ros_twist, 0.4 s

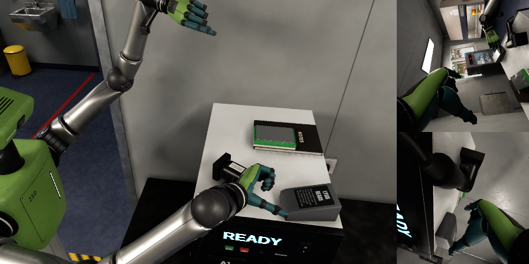R 810 -119 1389, 91 12 -40, -10 99 5, 72, tips 15 -12 123, 15 105 124, 6 43 75, -10 40 68, -21 38 64. L 631 230 1666, 90 3 -43, -14 96 -23, 72, tips 15 13 123, 15 -105 124, 6 -43 74, -10 -41 66, -22 -39 60. Camera 652 -642 1961, -5 80 -60, 100 6 0

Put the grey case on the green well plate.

right_twist: {linear: {x: 0.008, y: 0.001, z: -0.005}, angular: {x: 0.00, y: 0.00, z: 0.00}}
right_gripper: {position: 0.071}
right_thumb: {thumb_x: 0.000, thumb_y: 0.000, thumb_z: 0.000}
right_index: {index_x: 0.000, index_y: 0.000, index_z: 0.000}
right_middle: {middle_x: 0.000, middle_y: 0.000, middle_z: 0.000}
right_ring: {ring_x: 0.000, ring_y: 0.000, ring_z: 0.000}
right_little: {little_x: -0.001, little_y: 0.002, little_z: -0.006}
left_twist: {linear: {x: 0.000, y: 0.000, z: 0.000}, angular: {x: 0.00, y: 0.00, z: 0.00}}
left_gripper: {position: 0.072}
left_thumb: {thumb_x: 0.000, thumb_y: 0.000, thumb_z: 0.000}
left_index: {index_x: 0.000, index_y: 0.000, index_z: 0.000}
left_middle: {middle_x: 0.000, middle_y: 0.000, middle_z: 0.000}
left_ring: {ring_x: 0.000, ring_y: 0.000, ring_z: 0.000}
left_little: {little_x: 0.000, little_y: 0.000, little_z: 0.000}
